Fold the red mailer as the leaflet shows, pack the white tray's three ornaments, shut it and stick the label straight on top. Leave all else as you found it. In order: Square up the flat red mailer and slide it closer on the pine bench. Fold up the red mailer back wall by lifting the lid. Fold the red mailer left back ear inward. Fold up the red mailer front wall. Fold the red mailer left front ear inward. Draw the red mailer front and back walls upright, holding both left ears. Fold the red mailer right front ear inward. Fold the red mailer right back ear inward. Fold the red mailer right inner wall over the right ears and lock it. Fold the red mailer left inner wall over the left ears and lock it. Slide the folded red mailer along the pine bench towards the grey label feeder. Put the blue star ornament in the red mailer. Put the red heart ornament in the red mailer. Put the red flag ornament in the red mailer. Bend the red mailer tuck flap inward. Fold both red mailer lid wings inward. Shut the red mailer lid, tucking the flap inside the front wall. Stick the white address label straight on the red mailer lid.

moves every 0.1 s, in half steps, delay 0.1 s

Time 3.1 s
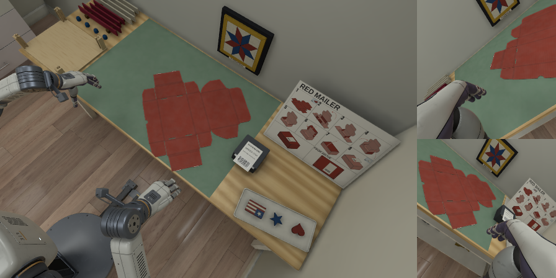C567 R470704283500600500560500580096t515488623i521606624m504606625r487607622l472604602e465703196 L389711383500600500440500420096t515512623i521394624m504394625r487393622l472396602e303705363

hold
R500496500 L500496500
R500486500e500486500 L500486500e500486500
R500470500e500468500 L500470500e500468500
R500452500e500454500 L500452500e500454500
R498442500e500448504 L498442500e502446498
R500444500e500450504 L500444500e502450498
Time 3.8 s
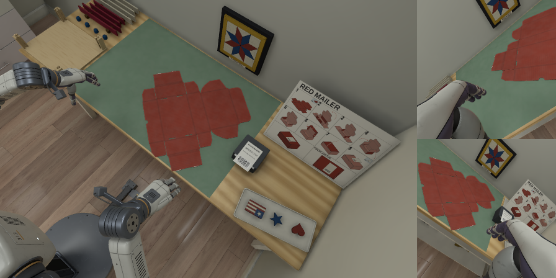C567 R470699283500600500560500580096t515488623i521606624m504606625r487607622l472604602e465698196 L389706383500600500440500420096t515512623i521394624m504394625r487393622l472396602e303700363

R500450500e500452502 L500450500e502452500
R500452500e500452500 L500452500e500452500
R500452500e500452500 L500452500e500452500
R500454500e500454500 L500454500e500454500
R500458500e500456498 L500458500e500456500
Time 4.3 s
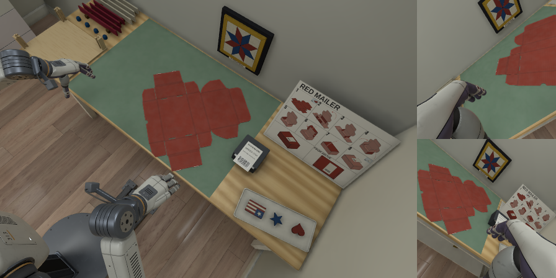C567 R470686283500600500560500580096t515488623i521606624m504606625r487607622l472604602e465686197 L389693383500600500440500420096t515512623i521394624m504394625r487393622l472396602e303688363

R500458500e500456498 L500458500e500456500
R500456500e500456498 L500456500e500456500
R500456500e500456500 L500456500e500456500
R500464500e500460496 L500464500e498460502
R500478500e501470494 L500476500e496470501
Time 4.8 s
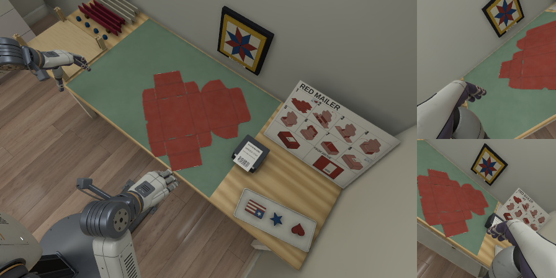C567 R470675283500600500560500580096t515488623i521606624m504606625r487607622l472604602e465676197 L389683383500600500440500420096t515512623i521394624m504394625r487393622l472396602e303677363

hold
hold
hold
hold
hold
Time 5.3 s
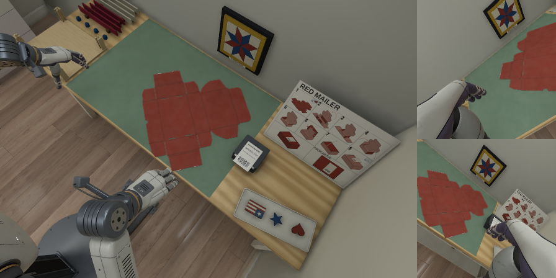C567 R470673283500600500560500580096t515488623i521606624m504606625r487607622l472604602e465672196 L389680383500600500440500420096t515512623i521394624m504394625r487393622l472396602e303674363

B501500500
B508500500
B521500500
B536500500
B549500501
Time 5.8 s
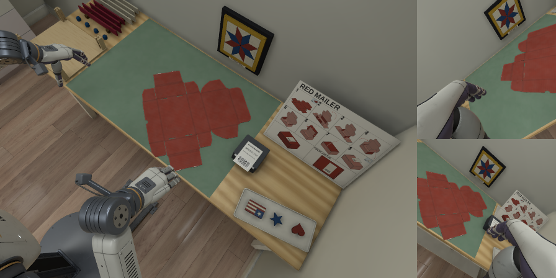C567 R472672286500600501560499580096t515488623i521606624m504606625r487607622l472604602e467672199 L392679386500600501440501420096t515512623i521394624m504394625r487393622l472396602e305674366

B558500501
R503502504 L503504504 B563500501
B564500501
B559500501
B551500501
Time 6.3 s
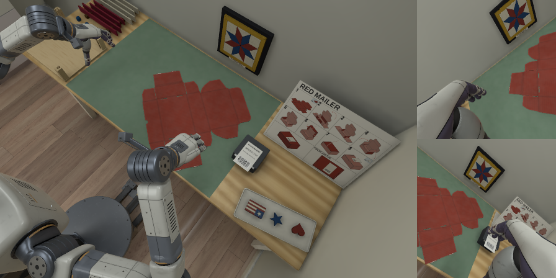C567 R491673312500600500560500580096t515488623i521606624m504606625r487607622l472604602e485672222 L410680412500600500440500420096t515512623i521394624m504394625r487393622l472396602e322674389

B540499500
B525499500
hold
hold
hold
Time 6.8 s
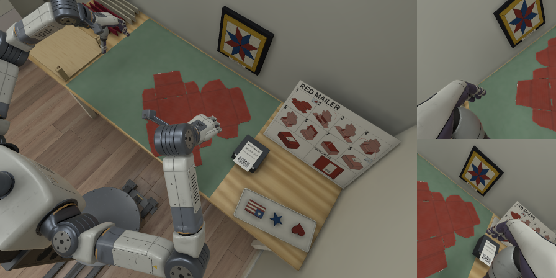C567 R500673324500600500560501580096t515488623i521606624m504606625r487607622l472604602e496672237 L420680424499600500440500420096t515512623i521394624m504394625r487393622l472396602e333674403

hold
hold
hold
hold
hold
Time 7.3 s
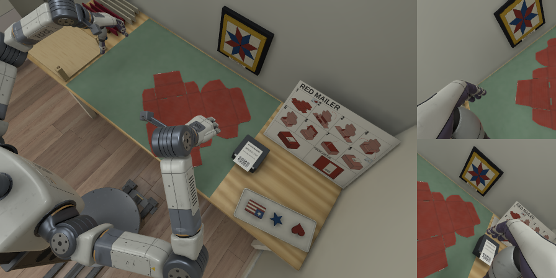C567 R500673323500600500560500580096t515488623i521606624m504606625r487607622l472604602e495672236 L419680423500600500440500420096t515512623i521394624m504394625r487393622l472396602e332674402

hold
hold
hold
Lt507496501i500497499m500499500
Lt537473501i501491496m500491499r500496499
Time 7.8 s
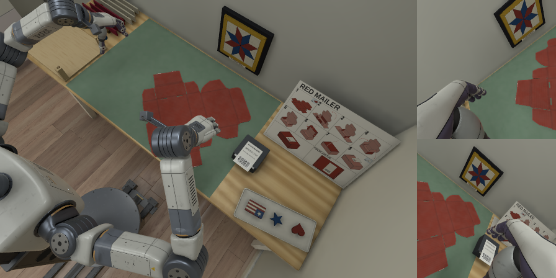C567 R499673323500600500560500580096t515488623i521606624m504606625r487607622l472604602e496672236 L419680423500600500440500420096t515512623i521394624m504394625r487393622l472396602e332674402

Lt558443487i503475486m500478495r498487495l497496497
Lt552417467i505469479m500461482r496472485l494491493
Lt513410453i505469475m500464479r496469480l490484486
Lt487436462m500480487l491484485
Li501494493m500490491r498488488l493487486
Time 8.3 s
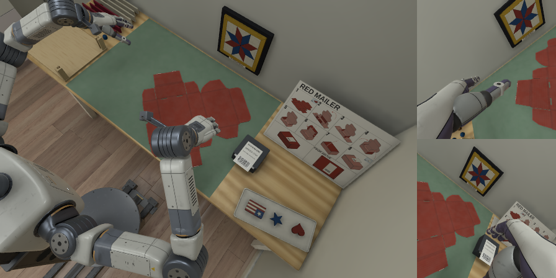C567 R499673323500600500560500580096t515488623i521606624m504606625r487607622l472604602e496672236 L419680423500600500440500420047t577418586i526360601m504353608r484363605l465386596e332674402

Li500499498l496494493
Lt493496499r499497497l498496495
Lt494497500l499498497
R496504503502500502500
R491508509503498508500 Ll500498497
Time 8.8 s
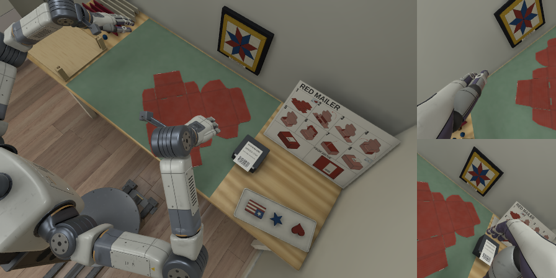C567 R499673323500600500560500580096t515488623i521606624m504606625r487607622l472604602e496672236 L419680423500600500440500420030t557397576i527357597m504347602r482355597l460379588e332674402

R482512516506496515500 Lt499499499
R475516521509496521500 Ll500498497
R467522526511496526500
R460524531512494532500e501508494 Ll499498497
R451524536515494540500
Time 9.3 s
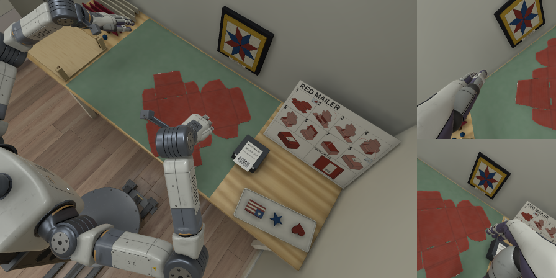C567 R493676328485599506557504582096t515488623i521606624m504606625r487607622l472604602e496674236 L419680423500600500440500420029t555396575i527356597m504347602r482355597l461379588e332674402

R443520537518496549500
R437518538519498559500
R433512538518502567500e503522494
R431504540517504575500e501520490
R431492538516508583500
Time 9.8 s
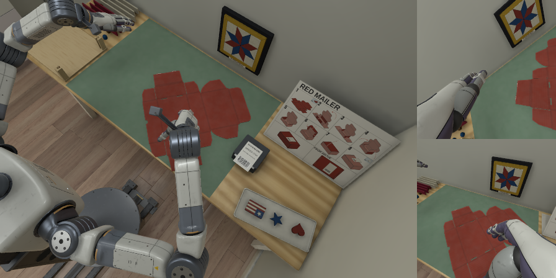C567 R477680337444581518551516584096t515488623i521606624m504606625r487607622l472604602e497678235 L419680423500600500440500420029t555396575i527356597m504347602r482355597l460380588e332674402

R439480537515512591500
R453470536512518598500
R471458539509522606500e500524486
R491444543508528614500
R514434546505534618500
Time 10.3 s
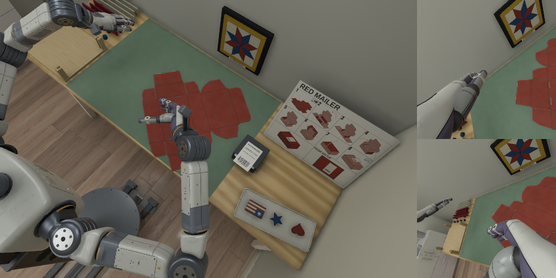C567 R464671347408517534538543582096t515488623i521606624m504606625r487607622l472604602e497685233 L419680423500600500440500420029t555396575i527356597m504347602r482355597l460379588e332674402

R538434547503536617500
R561440544502538617500
R584456541499538619500
R604476535497540625500
R623506529494542628500
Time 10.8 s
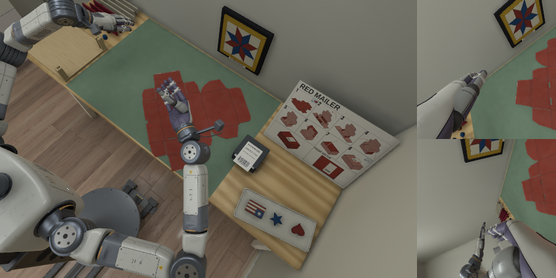C567 R478654358446439558507566575096t515488623i521606624m504606625r487607622l472604602e497690232 L419680423500600500440500420029t555396575i527356597m504347602r482355597l460379588e332674402

R632538523492542630500
R635570513490544630500
R626592510490542632500
R601594513496538629500
R568578521505530620500e507526539
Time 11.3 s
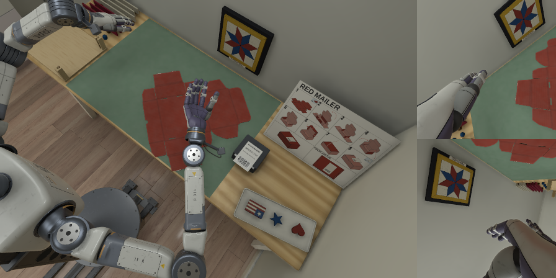C567 R512667363543437565464554576096t515488623i521606624m504606625r487607622l472604602e497696232 L419680423500600500440500420029t555396575i527356597m504347602r482355597l460380588e332674402

R541564525514526611500e508526551
R527556526521524603500e506528551
R517558522526524600500e503532555
R512560520526526598500e501532553
R506562517527528594500e500532550
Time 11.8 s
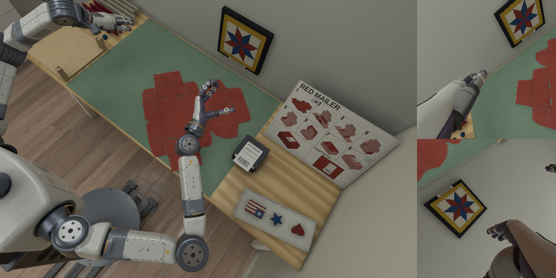C567 R523684367588491546454503589096t515488623i521606624m504606625r487607622l472604602e498703243 L419680423500600500440500420029t555396575i527356597m504347602r482355597l460379588e332673402

R500564514527528590500e496536548
R497572510525530588500e495534542
R496594500517534589500e496522536
R498614488500536583500e499506524
R497620473483530570500e501492510
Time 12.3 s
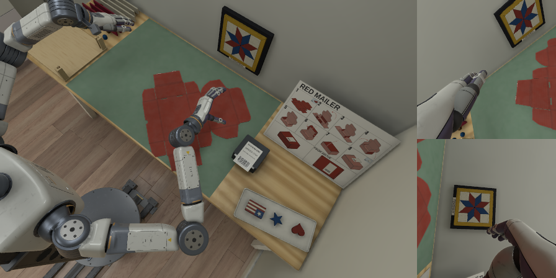C567 R523705368582551527492464593096t515488623i521606624m504606625r487607622l472604602e498710254 L419680423500600500440500420029t555396575i527356597m504347602r482355597l460379588e332674402

R496610465473524557500e504482500
R495598459472520549500e504478497
R491584457472518543500e504480497
R489572456475516537500e503484494
R489560460478516532500e502486498
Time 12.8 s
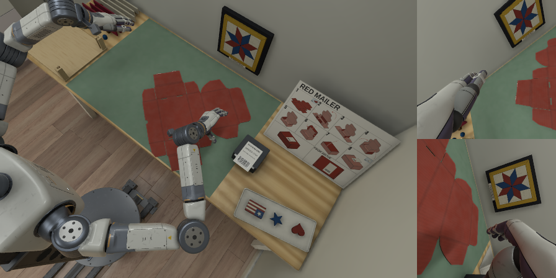C567 R520731359554584499521487597096t515488623i521606624m504606625r487607622l472604602e498707255 L419680423500600500440500420029t555396575i527356597m504347602r482355597l460379588e332674402

R489548462480514528500e502486500
R490538468483512524500e502488500
R491530473488510519500e501494494
R493522479490508513500e500496498
R496514485493506509500e500496498
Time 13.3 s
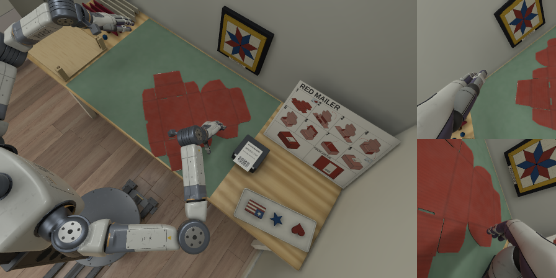C567 R517741350536592483532505595096t515488623i521606624m504606625r487607622l472604602e499704254 L419680423500600500440500420029t555396575i527356597m504347602r482355597l460379588e332674402

R497508494
hold
hold
hold
L529534498500508500500
L559568497500514500500
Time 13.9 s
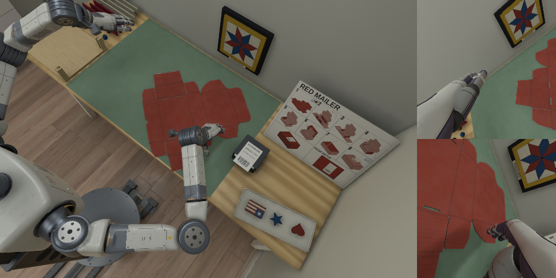C567 R516743349533592480534509594096t515488623i521606624m504606625r487607622l472604602e499704254 L419680423500600500440500420029t555396575i527356597m504347602r482355597l460379588e332674402

L581594496500520500500
L583594496500520500500
L581592494500522500500
L579590494500520500500
L579592496500520498500e549542492
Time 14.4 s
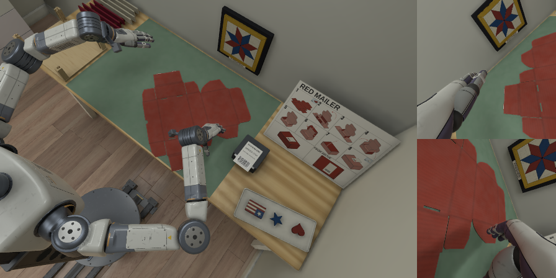C567 R516743349533592480533509594096t515488623i521606624m504606625r487607622l472604602e499704254 L435698422499600500429500429029t555396575i527356597m504347602r482355597l460379588e341683403

L581594496500520498500e546540490
Re500500498 L581594496500522498500
L579594494500522500500
L579594496500520500500e560542475
L581590496500520498500
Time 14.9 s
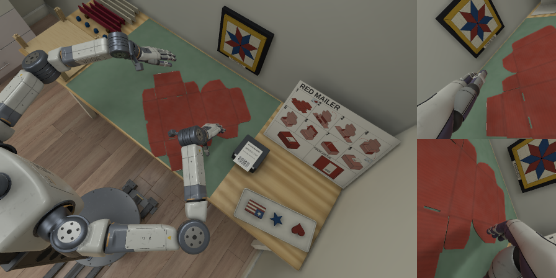C567 R516743349533592480533509594096t515488623i521606624m504606625r487607622l472604602e499704254 L454721421499600500418499443029t555396575i527356597m504347602r482355597l460379588e354694399

L579592496500520498500
L579594494500520498500
L579592496500520498500
L577586496502518498500
L551558498502512500500
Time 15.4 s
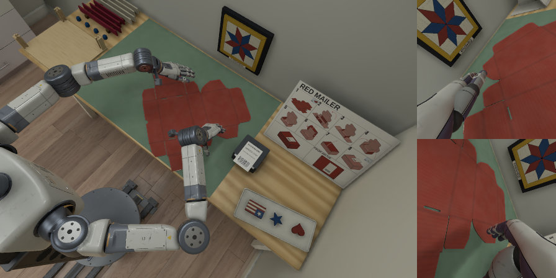C567 R516743349533592480533509594096t515488623i521606624m504606625r487607622l472604602e499703254 L473742420500600499410499457029t555396575i527356596m504347602r482355597l460379588e371702390

L524526499
hold
R498498500 L498498502500500498500
hold
L500500500
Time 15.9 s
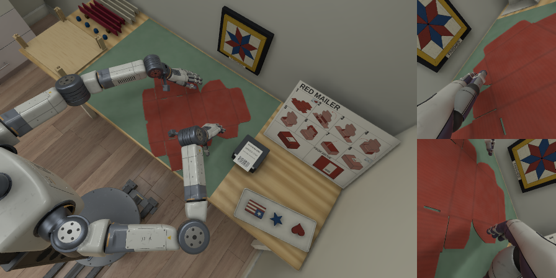C567 R516742349533592480533509594096t515488623i521606624m504606625r487607622l472604602e499703254 L479749420500600500407500462029t555396575i527356596m504347602r482355597l460379588e379704384

R500520500t500503501i500498501m500499500r500496500l500497501 L502520498
R500556498t500513503i500494502m500496500 L502556500
R500578498500500502500t500504501i500498501m500499500l500498501 L502578500e506530487
R502570498t500515503i500491502m500494500 L502570502e505522489
R502542500t500495499i500501500m500499500l501498501 L502542500e503508494
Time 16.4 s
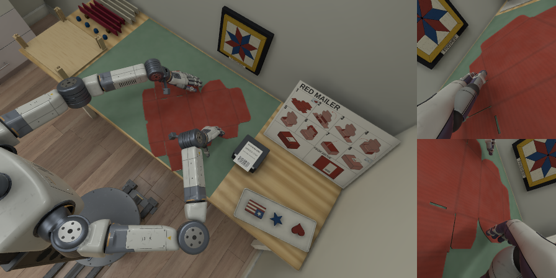C567 R516751348533592480533509594092t515496625i521602626m504604625r488603622l472602603e498707253 L479758420500600500407500462029t555396575i527356597m504347602r482355597l460379588e380708382

R498518500m500499500l500499501 Le500502498
Lm501500500
Ri501506498
Ri502505498l500501500
Ri502506498
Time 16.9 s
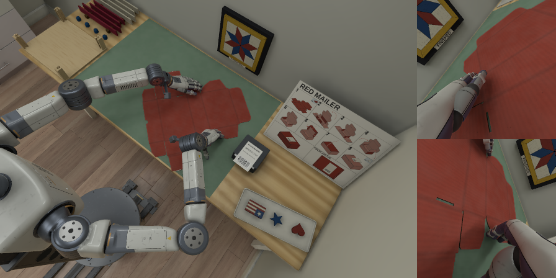C567 R516755348532593481533508594094t515492624i520599626m504602625r488603622l472601604e498708252 L480763419500600500407500462030t555396575i527356596m504346601r482355597l460379588e380709382

hold
Ri503507498 L500504500m500501501
Ri503507498
Lm500501502
Ri503503498 L502504502
hold
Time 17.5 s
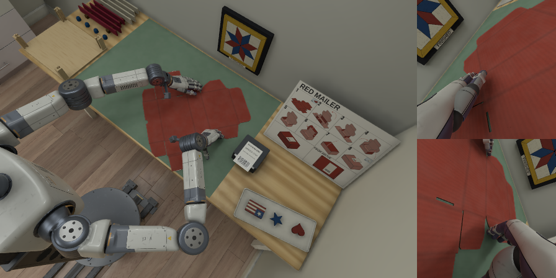C567 R516755349532593481534508594096t515491624i521605624m504602625r488603622l472600604e498709252 L479763420500600500407500462030t555396575i527356596m504346601r482355597l460379588e380709382

Ri502500499 Lm500500501
Ri502500499 L500502498
R493504507498498500500i502500499 L497502490m500501501
R486504514498496500500i502500499 L492502481498502502500m500502502
R478504517498494502500i502502499 L473502474
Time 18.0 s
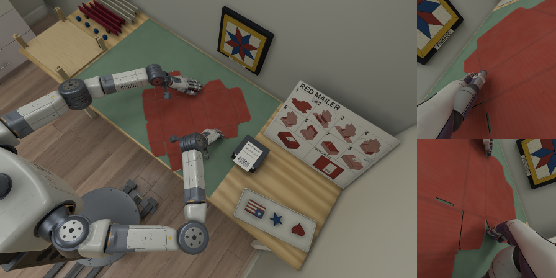C567 R516755349533593481534508594096t515491624i521603625m504602625r488603622l472600604e498709253 L480763419501600500408501462030t555396575i527356596m504346601r482355597l460379588e380709382

R474504513498492502500i502504498 L453502474500500502500m501502502
R473506507498490502500i502505497 L428504477500496502500m501501500
R469506502498488502500i502506497 L414504479498494502500m501502501
R470504498498488502500i502506497 L405504482498494502500m501500500e395502551
R470504500498488502500i503506497 L405504484498496504500m500500499
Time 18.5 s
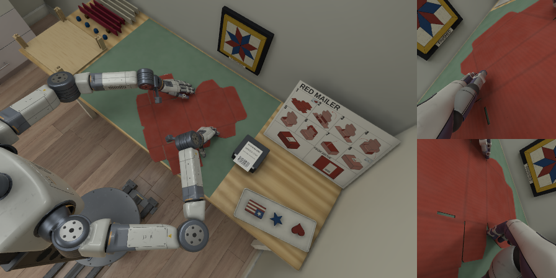C567 R511755351534593483528507596096t515491624i521603625m504602625r488603622l472600604e498709254 L468763414501600501408501461029t555396575i527356596m505347603r482355597l460379588e363712393

R470504500498490500500i503506497 L407498484495500509500m500500499
R468504502498490500500i502505497 L409488485492504517500m499501499
R465502504498488500500i502504497 L413480485489508525500m499501499
R465502504498486502500i502504498 L415474487486510531500m498499497
R465502506498486502500i502503498 L415476487486512531500m498499496
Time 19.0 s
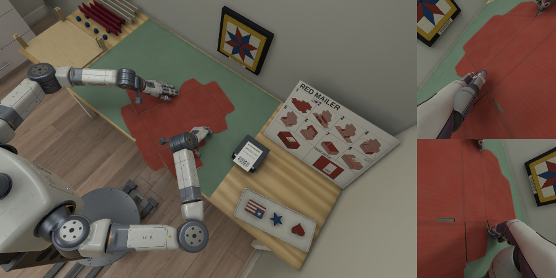C567 R504756352535592486520508598096t515491624i522607624m504602625r488603622l472601604e498710254 L447761410494600498408493462030t555396575i527356597m506346602r482355597l460379588e344710401

R465502506498488502500i501503498 L413480485489512527500m498499496
R461502505498486500500i501503498 L411488483494514517500m499498495
R459502505498486500500i501503498 L411494483497516508500m500502499e424486511
R457502505498484500500i502503498 L409500483498516504500m501502501e414490507
R453502506498484502500i504502498 L409500483498516502500m501502503
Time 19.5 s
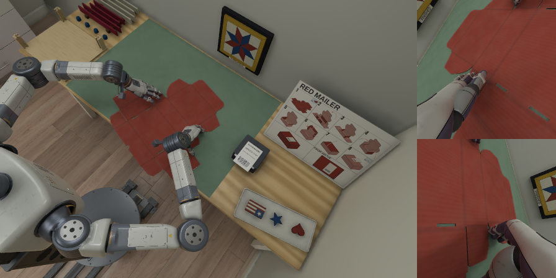C567 R496756353537592489510508599096t515491624i520607623m504602625r488603622l472601604e498710254 L426756406476597493407475473031t555396575i527356596m503343595r482355597l460379588e332706404

R451504506498482502500i505502498e501494508 L408500480500518502500m501501503
R455506504498484502500i505502499e501494506 L414500481500520502500m501502504
R469506502498488500500i506502499e499500508 L443500489m501503505
Ri506502499e500504504 L476502495
Lm500503505
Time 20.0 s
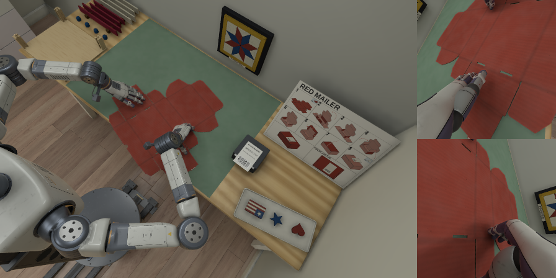C567 R487755354538592494498507600096t515491624i520607624m504602625r488603622l472601604e498710256 L406756402475597497404475486031t555396575i527356596m504344597r482355597l460379588e312704403

Ri505502499
Lm501505506
R498502500 L500500502m501503503
R498492500e500486502 L500490502m501503504e502486500
R498476500i505502499e500470502 L500474502e502470500
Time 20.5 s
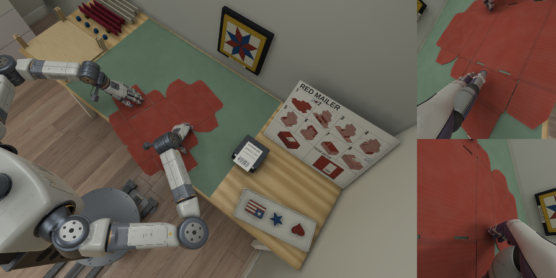C567 R486755355538592494498507600096t515491624i522607624m504602625r488603622l472601604e498710256 L405756402475597496404475486030t555396575i527356596m504345599r482355597l460379588e312704403

R500456500i503502498e500454502 L500454500m500503504e502454500
R500440498i498500500e502446502 L500442498m500501501l500498497e502448500
R502442500i496498501e502448502 L500442500e502450500
R500450500e500454500 L502450500m500499499e500454500
R502454500i498499500e500454500 L502454502e500454500
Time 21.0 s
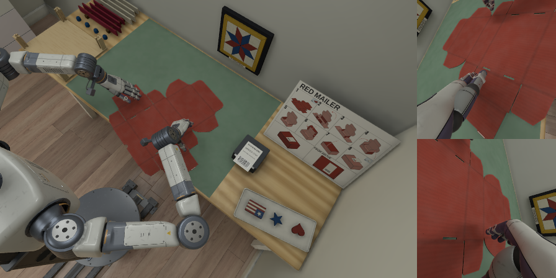C567 R486744354538592493497508600096t515491624i522603625m504602625r488603622l472601604e498700256 L405744402474597496404474486029t555396575i527356596m505348603r482355597l461379588e312695403

R500454500e500454500 L500454500e500454500
R500456500e500454500 L500456500e500456500
R500456500e500456500 L500456500e500456500
R500458500e500456500 L500458500e500456500
R500460500e500458500 L500460500e498456500
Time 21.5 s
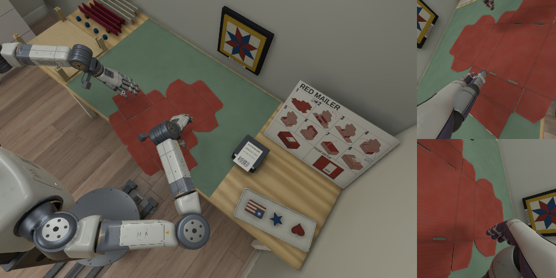C567 R486733354538592493497509600096t515491624i521603625m504602625r488603622l472601604e498690256 L405734402474597496404474486029t555396575i527356596m505347602r482355597l461379588e312684403

R500468500e498460500 L500468500e498460500
R500480500e498472500 L500480500e500472500
hold
hold
hold
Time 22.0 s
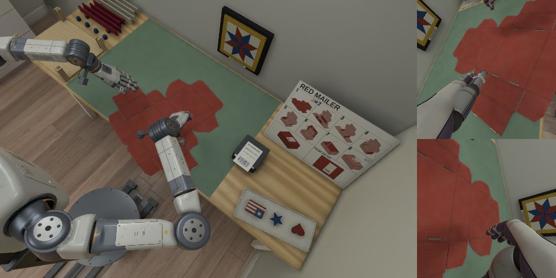C567 R486728354538592493497509600096t515491624i521603625m504602625r488603622l472601604e498682256 L405729402474597496404474486029t555396575i527356596m505347602r482355597l461379588e312676403

hold
hold
B497500500
B487500500
B473501500
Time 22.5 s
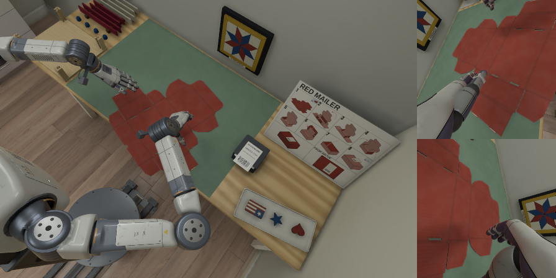C567 R486728354538592493497509600096t515491624i521603625m504602625r488603622l472601604e498682256 L405729401474597496404474486029t555396575i527356596m505347602r482355597l461379588e312677403

B466501501
B472500501
hold
hold
hold
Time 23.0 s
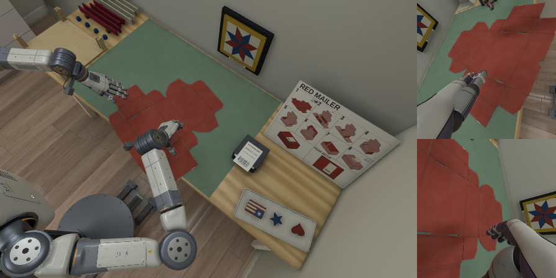C567 R478727343538592494497508600096t515491624i521603625m504602625r488603622l472601604e490682246 L396727390475597497404475486029t555396575i527356596m505347602r482355597l461379588e304677393

hold
hold
hold
hold
hold
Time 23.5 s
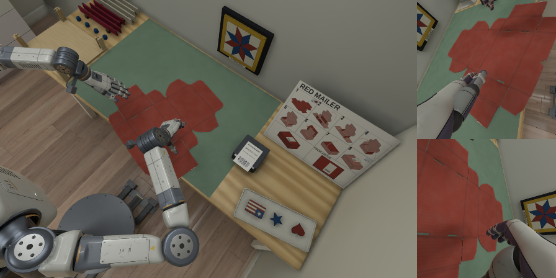C567 R479728345538592493497508600096t515491624i521603625m504602625r488603622l472601604e491682247 L397728392475597496404474486029t555396575i527356596m505347602r482355597l461379588e305677394

hold
hold
hold
R525520475500508500500 L523520527496486500500
R552544454500514500500 L546542554492474497500
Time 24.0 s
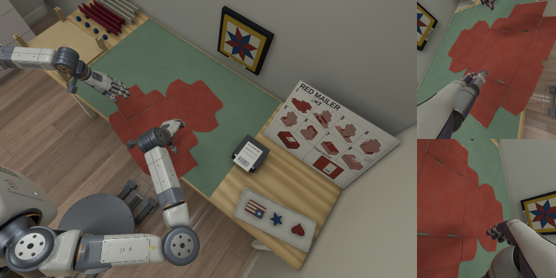C567 R479728345538592493497509600096t515491624i521603625m504602625r488603622l472601604e491682247 L398728392474597496404474486029t555396575i527356596m505347602r482355597l461379588e305677394

R570564436500520500500 L562560572490464497500
R568566440500518500500 L560560568492466497500
R555562448500516500500 L547560556494470499500
R539558463500512500500 L533558542496478498500
R521552478 L519554525498488498500
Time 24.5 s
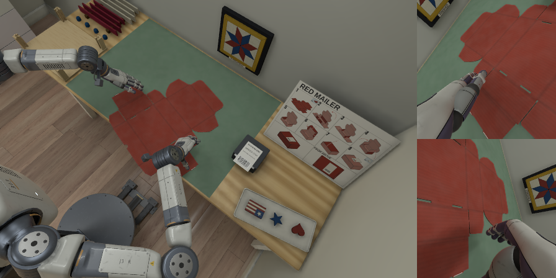C567 R493742332536592488511509599096t515491624i521603625m504602625r488603622l472601604e490684234 L410741406478596483411474464029t555396575i527356596m505347602r482355597l461379588e316683393

R509548489 L508550513
R502542496 L504544502500498500500e510512497
R498540500 L500542500
R498536502 L500538498
R496532501e499506506 L498534498500502500500
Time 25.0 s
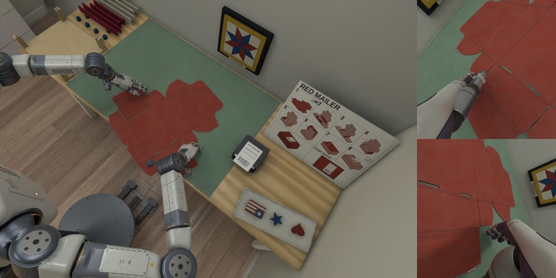C567 R495753330536592487513509599096t515491624i521603625m504602625r488603622l472601604e488688232 L412753408480596481412474460029t555396575i527356596m505347602r482355597l461379588e320687392

R490520501500496500500 L495522491500504500500
R484508500500494500500 L490510485500506500500
R482508500498492500500 L479506477500510500500
R484506500i503499501 L469504476500512502500
R486506500498496502500 L454502480500512502500m501503504
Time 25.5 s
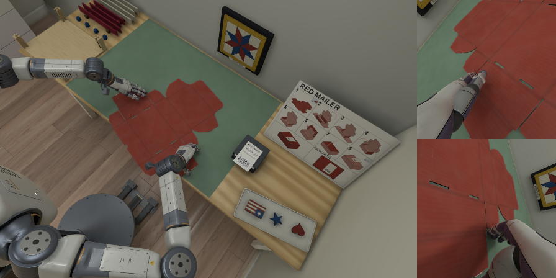C567 R492756330537592489509508599096t515491624i518603625m504602625r488603622l472601604e488689233 L410756405480596483410475465031t555396575i527356596m504344599r482355597l461379588e318690392

R488504500498496502500i504498501 L450502482498512502500m501504505
R488504500 L446502483498512502500m502505506
R490504501498496500500i505498501 L448502483498512502500
R488504502498496502500i505498501 L448502481500512502500m502505506
R486504502498494502500i505498501 L448502479498512502500m501506506
